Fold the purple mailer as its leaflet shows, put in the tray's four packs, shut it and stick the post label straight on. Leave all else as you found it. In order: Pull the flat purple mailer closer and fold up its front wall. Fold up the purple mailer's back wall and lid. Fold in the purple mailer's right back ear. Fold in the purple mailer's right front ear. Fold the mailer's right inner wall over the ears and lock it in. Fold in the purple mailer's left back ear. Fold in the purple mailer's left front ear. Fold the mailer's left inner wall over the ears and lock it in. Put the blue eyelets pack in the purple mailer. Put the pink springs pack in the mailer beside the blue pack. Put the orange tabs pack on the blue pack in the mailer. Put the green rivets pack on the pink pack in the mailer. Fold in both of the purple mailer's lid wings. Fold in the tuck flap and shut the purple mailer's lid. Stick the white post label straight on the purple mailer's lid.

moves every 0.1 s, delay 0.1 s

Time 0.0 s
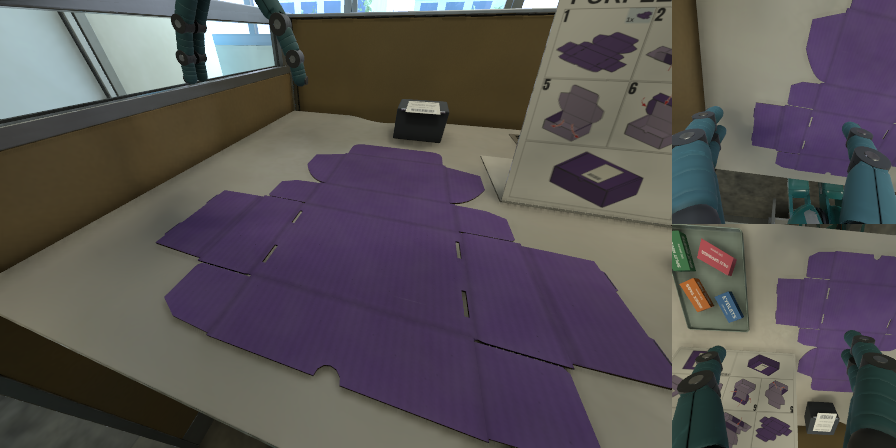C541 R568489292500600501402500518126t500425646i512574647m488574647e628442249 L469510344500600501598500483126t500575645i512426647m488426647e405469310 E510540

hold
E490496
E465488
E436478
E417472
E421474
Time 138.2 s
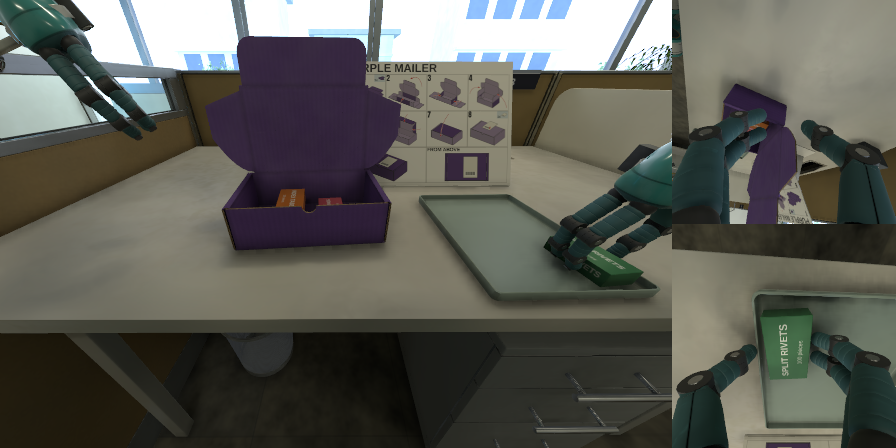C533 R588550316498599515401500488060t500461645i512537647m488537646e634463256 L428512346542589517451507587038t500528645i512473647m488473646e375443269 E500532

Rt500500501i500495500
Rt500498500i500495500m500495500
Rt500498500i500495500m500495500
Ri500495500
Ri500495500m500495500
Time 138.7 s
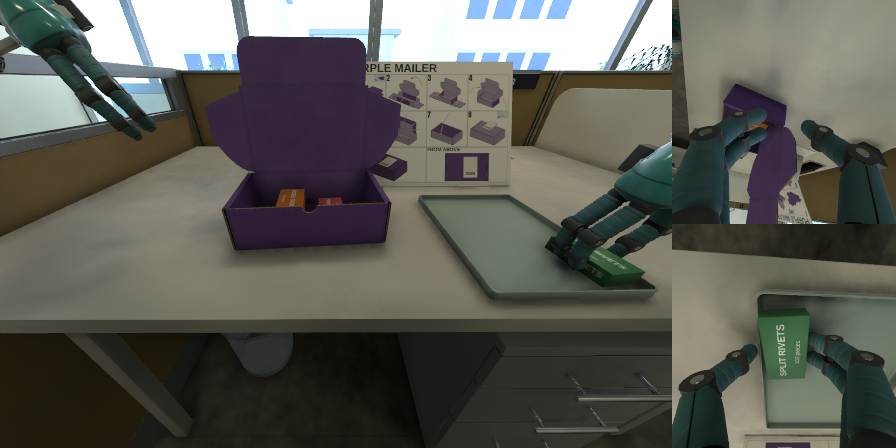C533 R588550316498599515401500488053t500461646i512531647m488531646e634463256 L428512346542589517451507587038t500528645i512473647m488473646e375443269 E500532

Ri500499500m500495500
hold
Ri500501500m500495500
Rm500495500
Rm500495500
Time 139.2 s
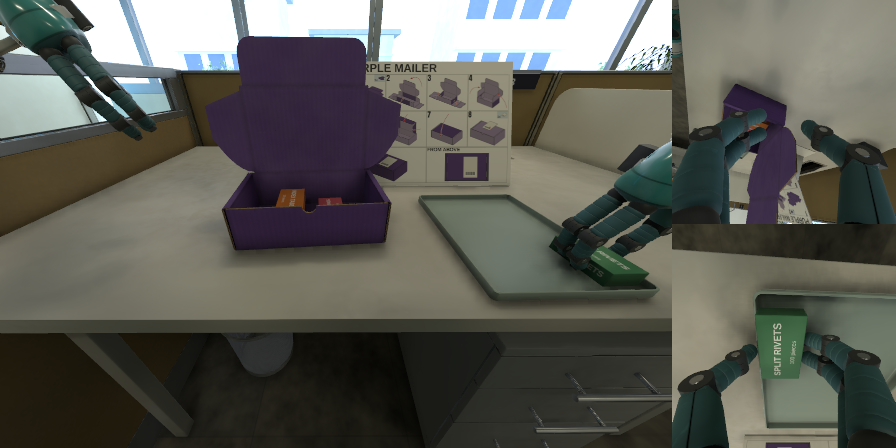C533 R588550316498599515401500488049t500461646i512529647m488526646e634463256 L428512346542589517451507587038t500528645i512473647m488473646e375443269 E500532

Rt500503500i500497500m500499500
Rt500507499i500494499m500497499
Rt500512498i500492498m500494498
Rt500512498i500493498m500492498
Rt500512498i500492498m500490497
Ri500492498
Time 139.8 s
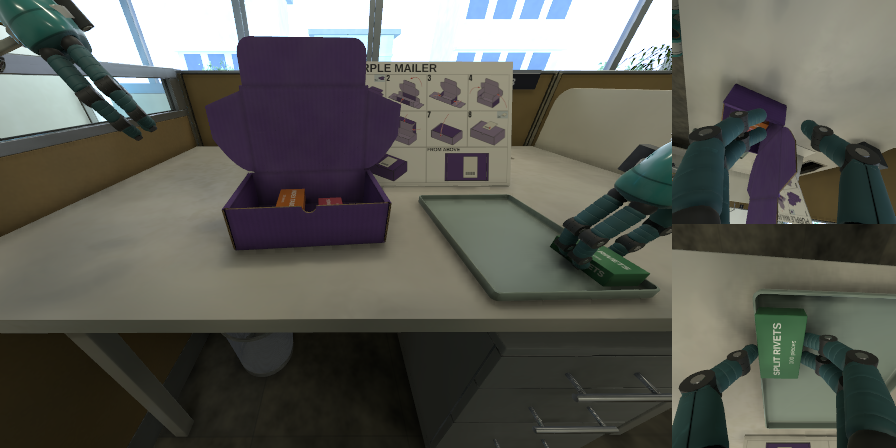C533 R588550316498599515401500489044t500464645i512526646m488524646e634463256 L428512346542589517451507587038t500528645i512473647m488473646e375443269 E500532

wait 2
R500498500
R500495500
R500485500
R500472500
R500471501
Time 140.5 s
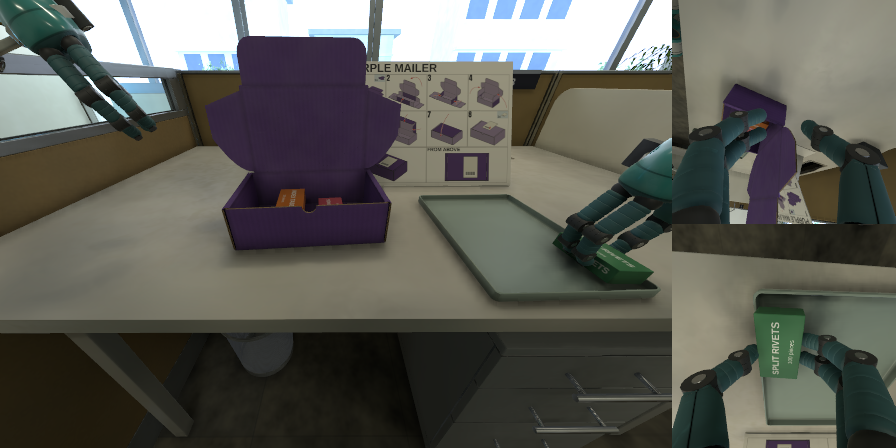C533 R588547316498599515401500488042t500465645i512525646m488523646e634461255 L428512346542589517451507587038t500528645i512473647m488473646e375443269 E500532

R500485500
hold
hold
hold
R480487508
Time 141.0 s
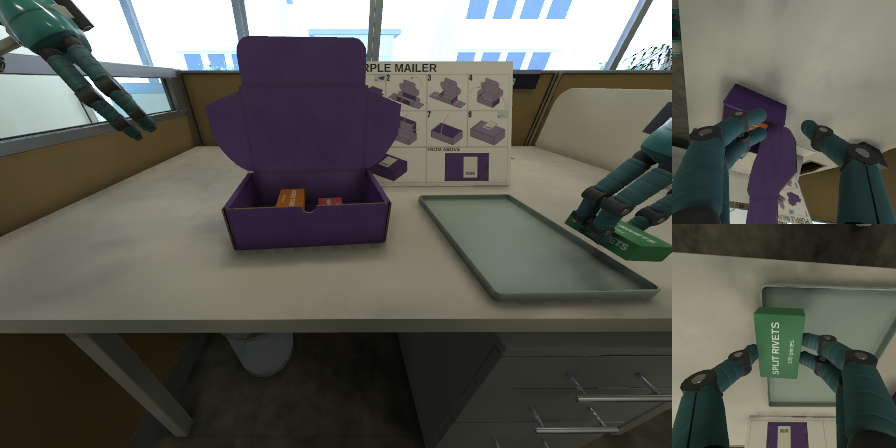C533 R588539316498599515401500489042t500465645i512525646m488523646e635457253 L428512346542589517451507587038t500528645i512473647m488473646e375443269 E500532

R459476517
R450478523
R449486526500501500500
R447490528
R448492528e463514546
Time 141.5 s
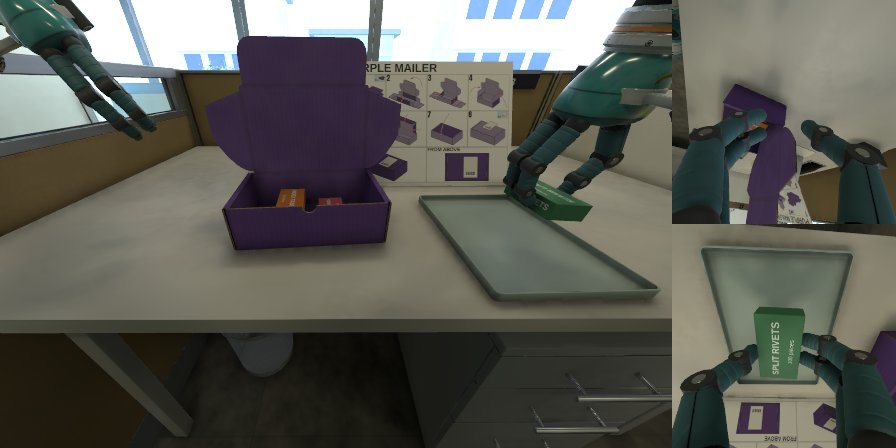C533 R565530327498599515401500489042t500465645i512525646m488523646e627465270 L428512346542589517451507587038t500528645i512473647m488473646e375443269 E500532

R448493527500501500500
R448493527
R447494527
R448494527501501500500
R446496522
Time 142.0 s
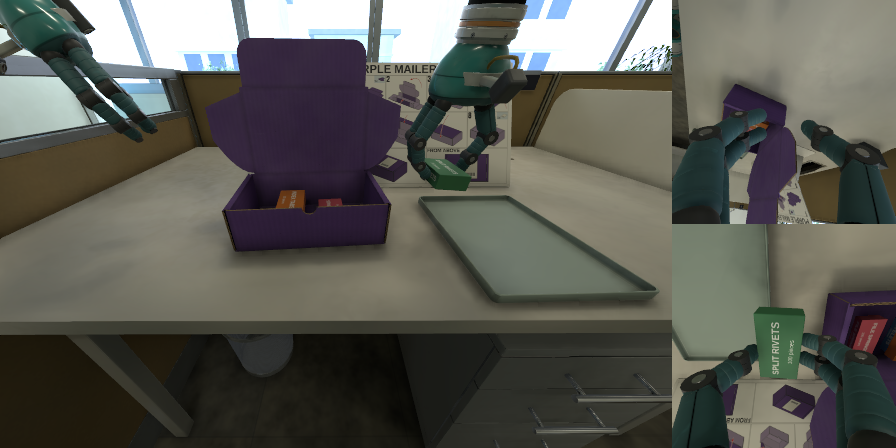C533 R537527342498599515400500491042t500465645i512525646m488523646e604472293 L428513346542589517451507587038t500528645i512473647m488473646e375443269 E500532

R443498516
R442501510
R444506505e449501515
R450517503
R461528502
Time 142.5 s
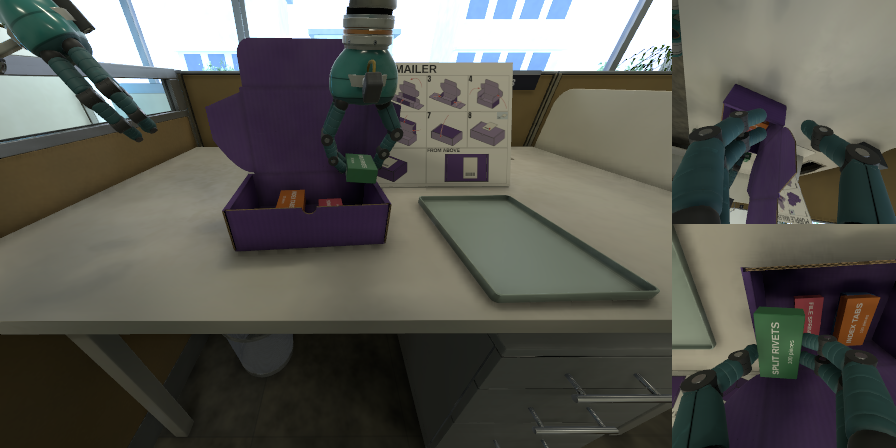C533 R506529349499599515400500491042t500465645i512525646m488523646e575474305 L428513346542589517451507587038t500528645i512473647m488473646e375443269 E500532

R478533501
R493531500
R501523500
R501516499500500500500
R500508499
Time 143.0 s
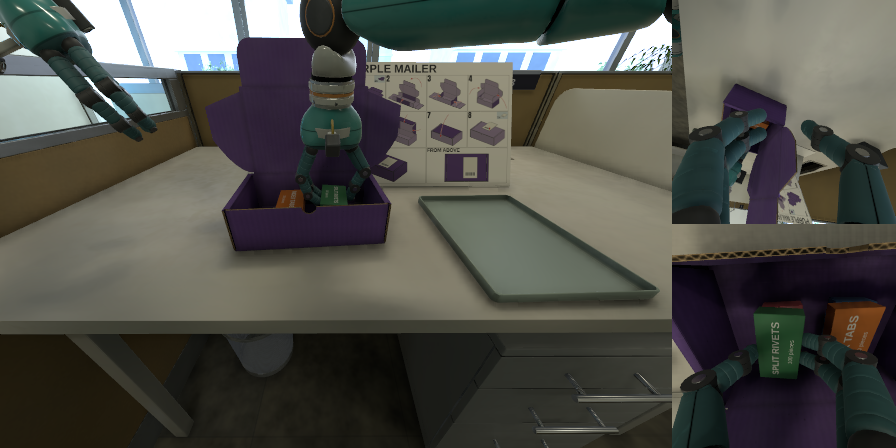C533 R498544350498599516400500491042t500465645i512525646m488523646e564482305 L428513346542589517451507587038t500528645i512473647m488473646e375443269 E500532

hold
hold
hold
R500502500t500505499i500496499m500495499
Rt500499500i500499500m500499500
Rt500498500i500502500m500502500
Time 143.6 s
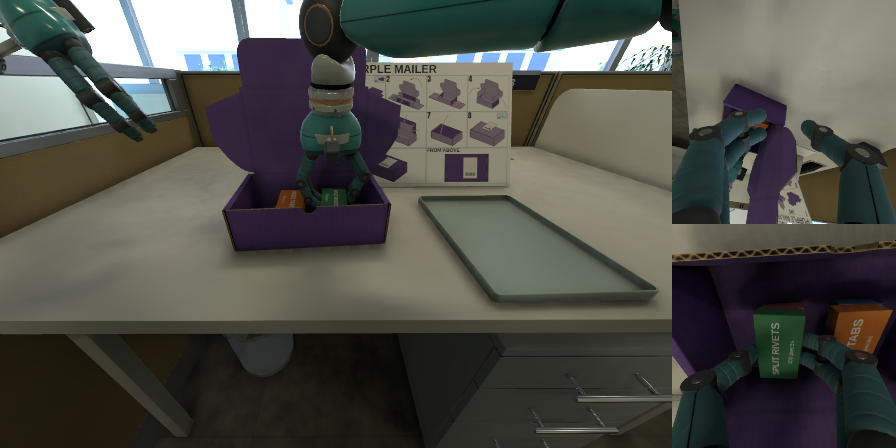C533 R498545349499599516400500491042t500465645i512525646m488523646e564483305 L428513346542589517451507587038t500528645i512473647m488473646e375443269 E500532

Rt500498500i500503500m500503500
Rt500497500i500504500m500504500
Rt500495500i500509500m500509500
Rt500497500i500511500m500510500
Rt500501500i500508500
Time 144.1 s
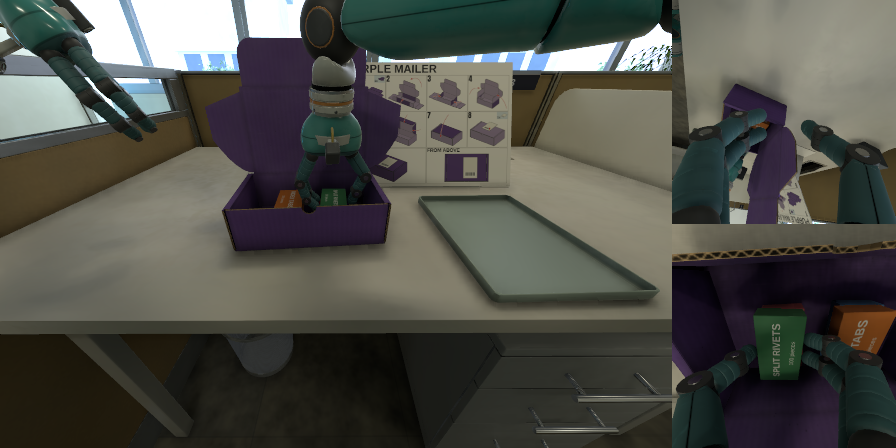C533 R498545349499599516400500491053t500460645i512531646m488529646e564483305 L428513346542589517451507587038t500528645i512473647m488473646e375443269 E500532

Rt500503500i500504500
Ri500501500
R500488500
R500468500m500501500
R503454501500497500500
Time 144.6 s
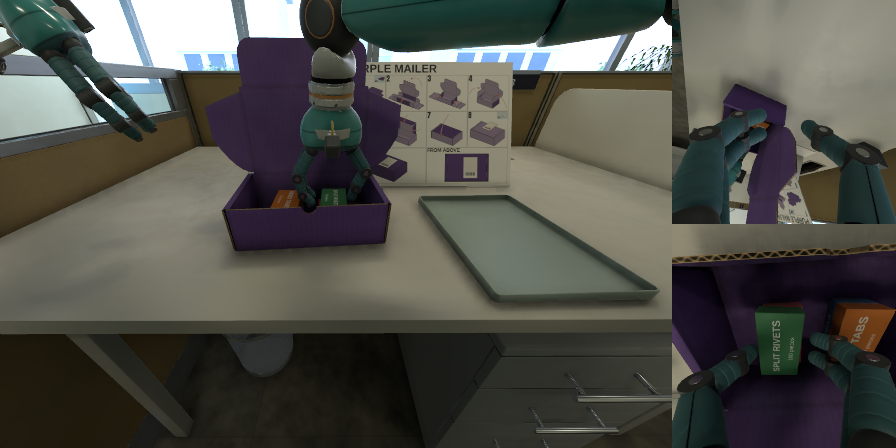C533 R498541349499599516400500491056t500462645i512536646m488535646e564482305 L428513346542589517451507587038t500528645i512473647m488473646e375443269 E500532

R507451500500492499500e508471504
R514453500500484497500e513470503 L505492503501502504500
R522458500500474496500 L514477508501505510500
R528461500500467495500 L521466511501507515500
R531462500500465494500 L523463512502507517500
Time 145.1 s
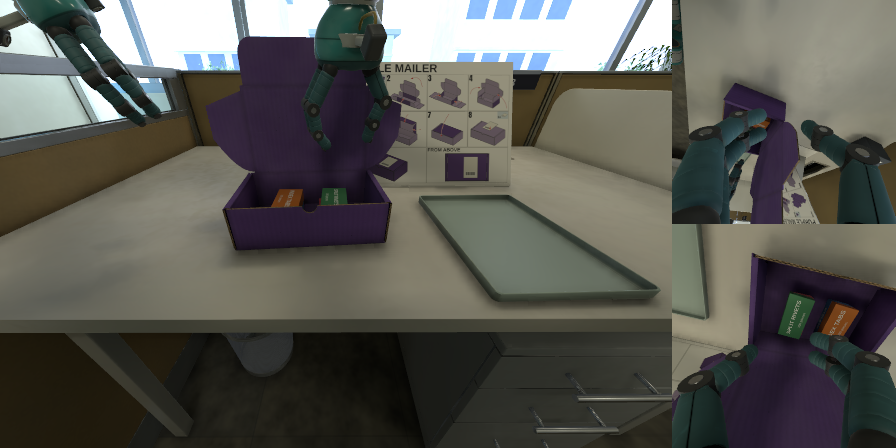C533 R505516349498599516408504461057t500462645i512536646m488536646e571468306 L432506348534593516455501589038t500528645i512473647m488473646e377441272 E500532

R530464501499464494500 L524467515501508517500e533477525
R529464502499463494500 L525471520500509517500
R527468510500463495500 L527481525500510516500
R522475523500464495500 L528493530500512514500
R514482536500466495500 L523506526499510511500
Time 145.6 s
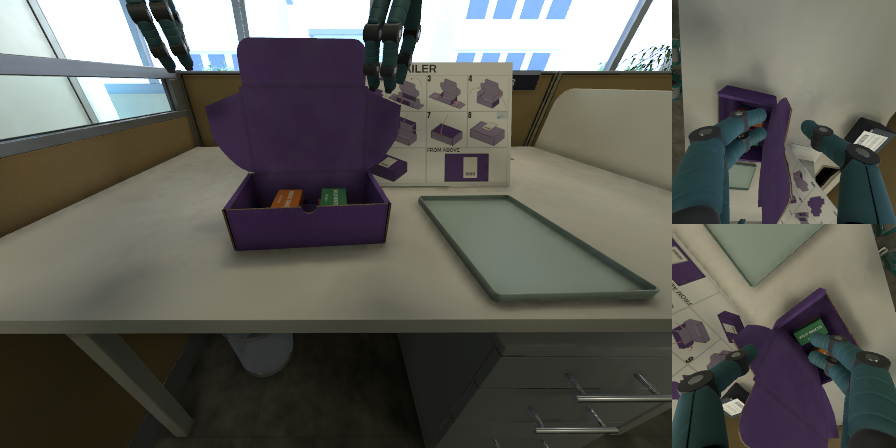C533 R521497353498599514454512412057t500462645i512536646m488536646e582457304 L445492359506599514473488595038t500528645i512473647m488473646e397431287 E500532

R507491545500470495500 L513518514499505506500
R503503540500476496500 L504520505500502503500
R501516525500485498500
R501519512501492499500
R501511504 L501500499
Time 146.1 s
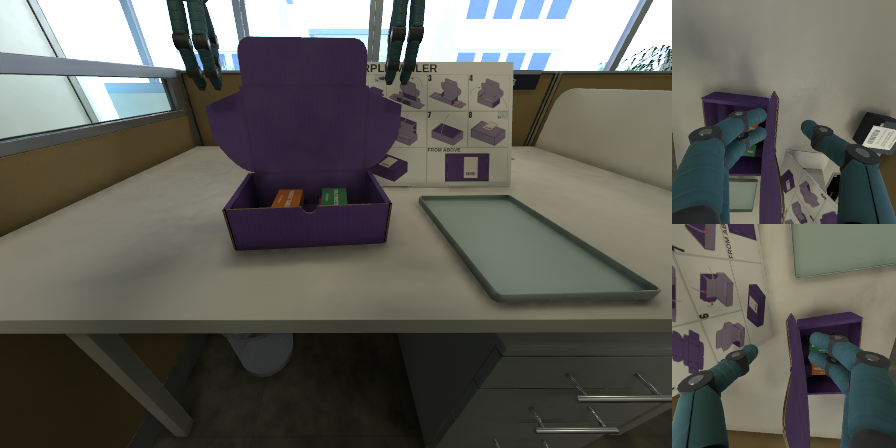C533 R524497370499599512496512401057t500462645i512536646m488536646e571454306 L450498364498599513481487597038t500528645i512473647m488473646e409434295 E500532

hold
hold
hold
hold
R500509499t500504500i500496500m500496500 L500509499t500496500i500504500m500503500
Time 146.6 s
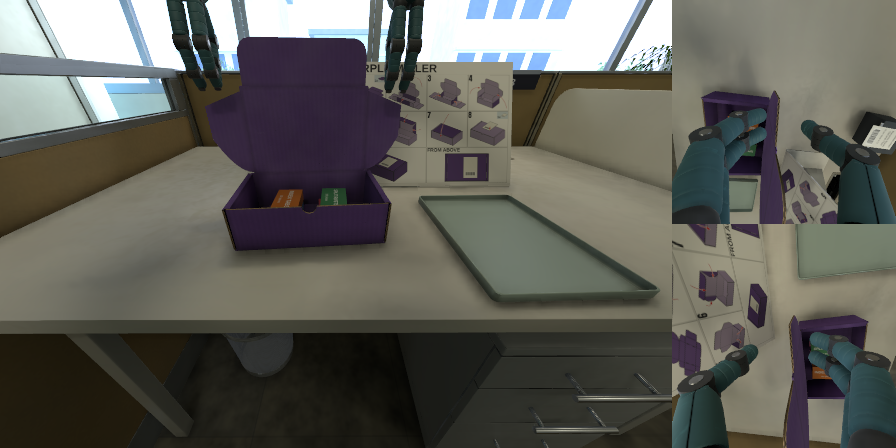C533 R524499371499599513498513401057t500462645i512536646m488536646e571456306 L450498364499599513481487597038t500528645i512473647m488473646e409434295 E500532

R499517498t500505500m500495500e505506499 L500518498501500500500i500505500m500504500e498503500
R499520497i500495500 L500522498t500496500
R499518497501500500500t500505500i500496500m500495500 L501520498t500496500i500505500m500504500
R500517498t500504500i500496500m500495500 L501519498t500496500i500505500m500504500
R500514498t500505500i500496500 L501515499501500500500t500496500i500505500
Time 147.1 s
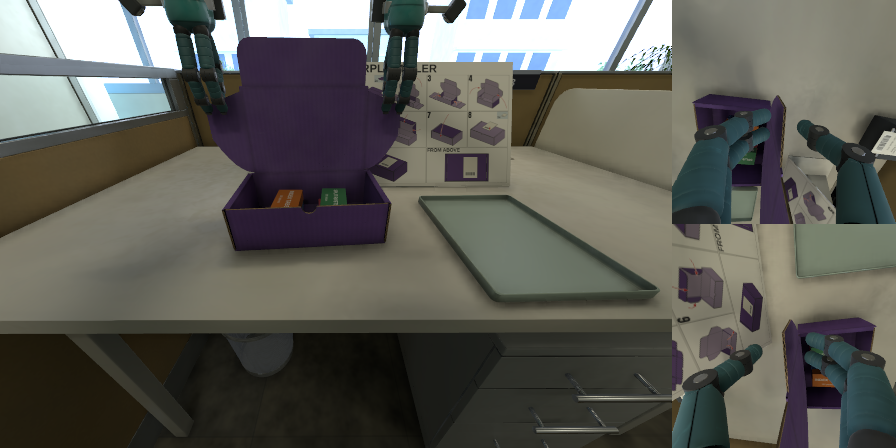C533 R524508370499599514498514401046t500468645i512531646m488530646e573459306 L450507363499599514481486597028t500523645i512478646m488477646e407437295 E500532

R500508499t500504500i500496500m500495500 L500509499t500496500i500505500m500504500
Rt500504500i500496500m500495500 Lt500496500i500505500m500504500
R500500500t500504500i500496500 Lt500496500i500505500
Rt500504500i500496500m500496500 Lt500496500i500505500m500504500
Rt500504500i500496500m500496500 Lt500496500i500505500
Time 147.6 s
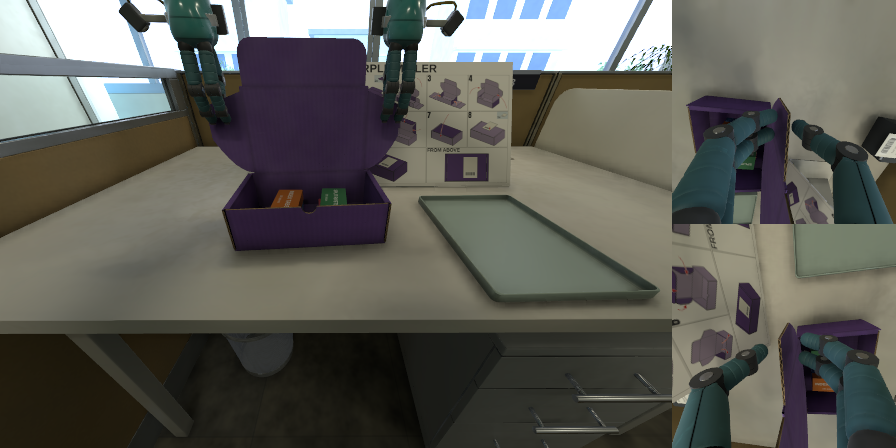C533 R524511369499599514498514401034t500474645i512526646m488524646e574461306 L450511363499599514481486597015t500517645i512486647m488482646e407438296 E500532

Rt500504500i500496500m500496500 Lt500496500i500505500m500504500
Rt500504500i500496500m500496500 Lt500496500i500505500m500504500
Rt500504500i500496500m500496500 Lt500496500i500505500
Rt500504500i500496500m500496500 Lt500496500i500505500m500504500
Rt500504500i500496500m500496500 Lt500496501i500505500m500504501
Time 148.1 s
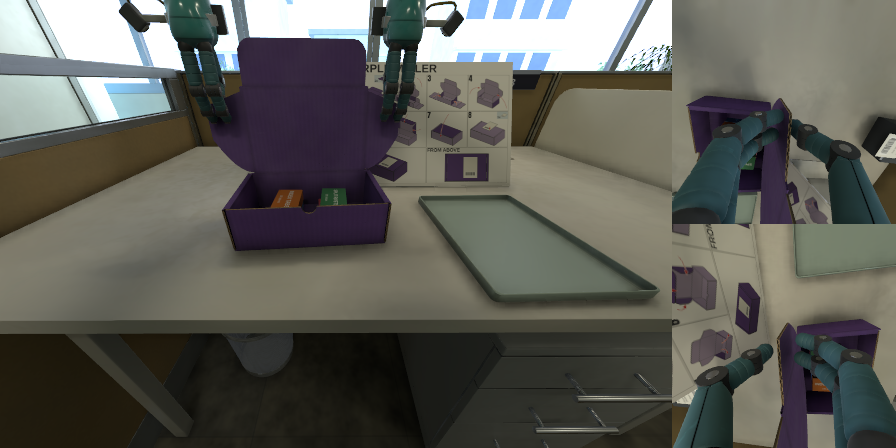C533 R524511369499599514498514401022t500480645i512520646m488518646e574461306 L450511363499599514481486597004t500511645i512492647m488487646e407438296 E500532

Rt500504500i500496500m500496500 Lt500501500i500501499
R500500499t500504500i500496500m500496500 L500500499t500501500i500500499m500504500
R500500496500503501500t500504500i500496500m500496500 L501500496500495499500m500506499
R500500492501507501500t500504500i500496500m500496500 L502500492500489498500t500493498i500505499m500503499
R499499488501517502500t500504500i500496500m500496500 L503500489501480497500t500485493i500510496m500507496e497491496
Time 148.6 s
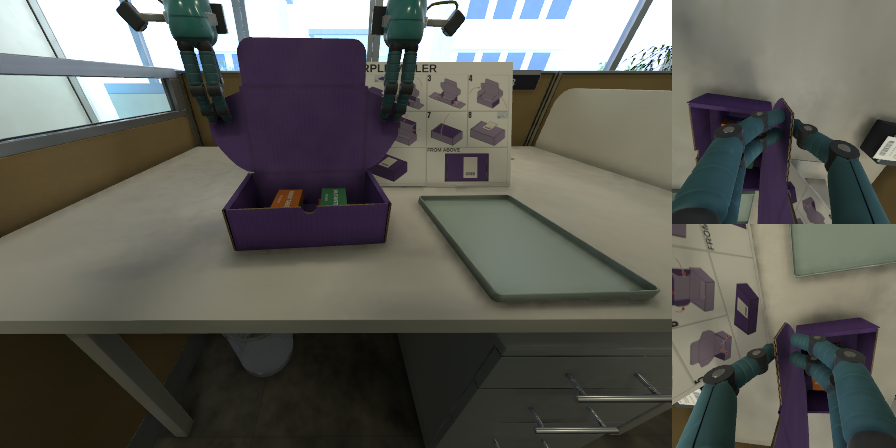C533 R524511368499599514494514401011t500486645i512515646m488513646e575462306 L450510362499599514476486596002t500512646i512493646m488492647e406438295 E500532

R498499487500528504500t500502500i500496500m500496500 L505499488502472496500t500478489i500516493m500513493
R497500486500534506500t500499500i500496500m500495500 L507500487502467495500t500478488i500515492m500516492
R495500485501536506500i500496500m500501500 L509500487502464495500i500514493m500517492
R492501484502537507500i500496501m500501500e509501497 L511500487503463494500t500480489
R490501484502538507500i500496500 L512500487504463494500
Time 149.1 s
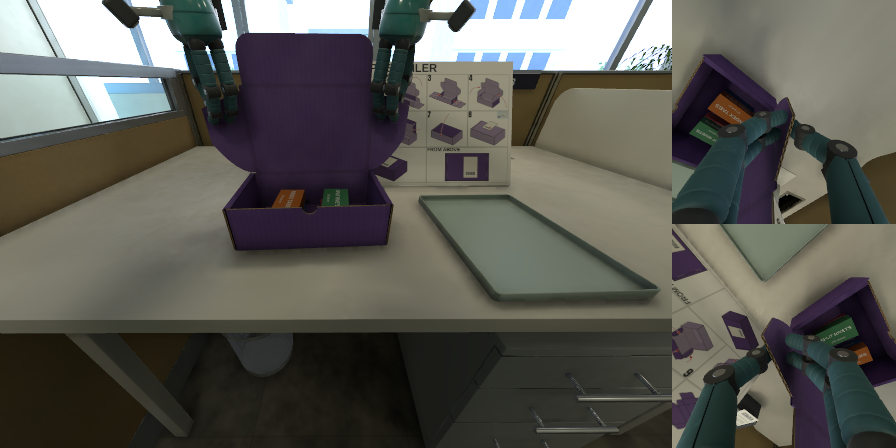C533 R522510361499599517441513420009t500483646i512509646m488510647e580463304 L454511355498599517427487567000t500509645i512497646m488491647e405434293 E500532

R489502484502538508500i500495500 L513501488505463493500e502491497
R487504485503537508500t500511496i500496497m500493497 L514503489505464492500e504491498
R487504488503535509500t500520492i500491495m500487495 L514502491506466492500e506491499
R486504489503533509500t500526488i500488493m500483493 L514503492506468493500
R487504491503530509500m500486494 L513504494505471493500
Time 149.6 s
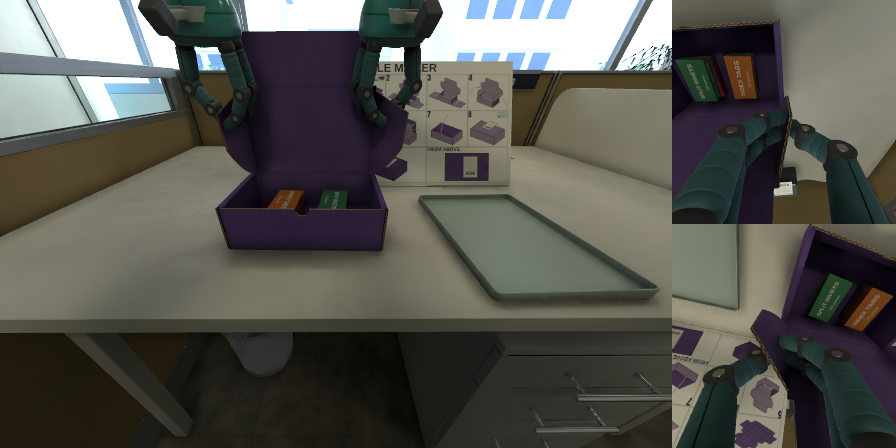C533 R517512354498597524403504477001t500486645i512501643m488508646e583465304 L460511349498597524400496506000t500509645i512496646m488493646e406429292 E500532

R489504492504525508500i500492496m500487494 L511505494506476493500
R493508489507515505500i500491496m500489495 L507508491509486496500
R497512485511505503500i500490495 L503512486511495499500m500513493
R500516484513501502500t500519491i500489495m500491496 L502515484514499501500
R500519485514500501500 L502517485515501502500i500516492m500512494e503501502
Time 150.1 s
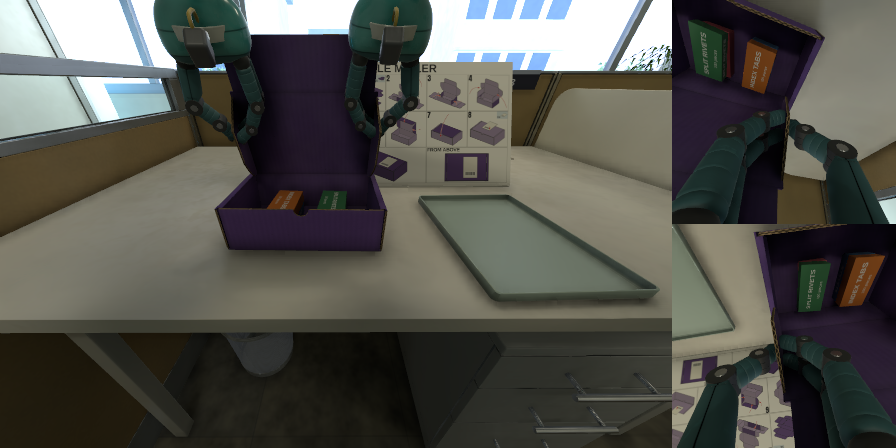C533 R514515347497592539400494507000t500488644i512502644m488504645e585470303 L464515343496592538403506476000t500509645i512495646m488494646e407427291 E500532

R501521487515499500500 L502517486515502502500e504503504
R502521490514498500500i500488493 L502517488515503503500
R503519493511498500500 L502514491513503503500
R503517497508499500500 L502510494510503502500
R502513500503500500500 L501506498
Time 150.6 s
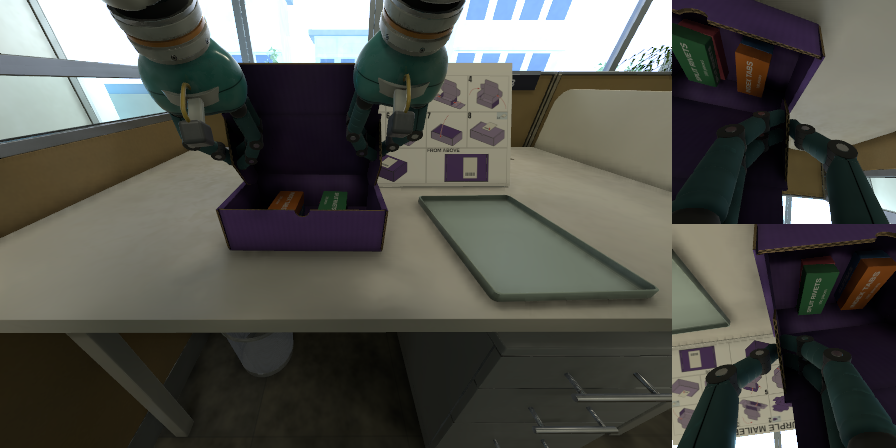C533 R514521341494577563400492501000t500489644i512502644m488504645e591476300 L464523337494579562402508481000t500509645i512495646m488494645e409431294 E500532

hold
Rt500517492i500486493
hold
R501508502 Lt500484492i500513493m500508496
R501505502 Lt500495498i500505498m500503499
R500503501 Lt500501500i500499500m500499500
Ri500485492m500492497 L496499501t500502500i500498500m500498500
L489497497t500502500i500496500m500496500
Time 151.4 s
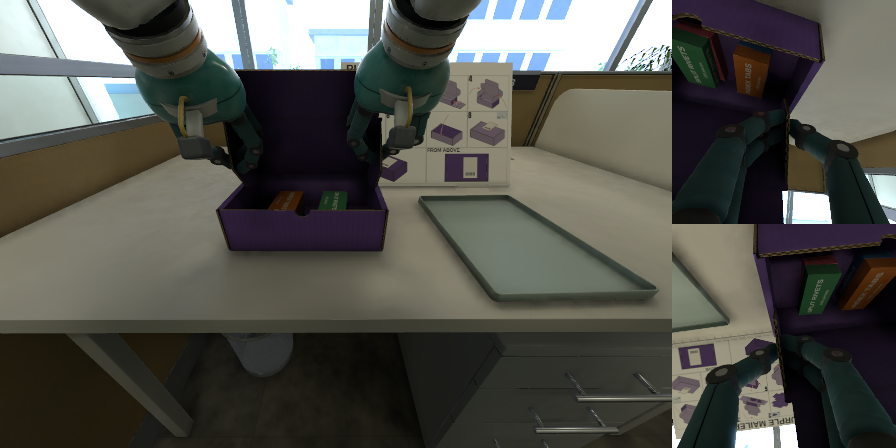C533 R514522340495575565400493500000t500489644i512502644m488504645e592478299 L464523337495577564402508482000t500511646i512494647m488494646e409432295 E500532

L488486486500501501500t500503499i500495500m500496500
L488477476499502502500t500511499i500486500m500487500
R501504501 L474483482496505505500t500519500i500479500m500480499e473482474
Ri500485491 L458496493492507505500t500525500i500477500m500475498
L455501498489507497500t500527500i500473500m500470499e444507454
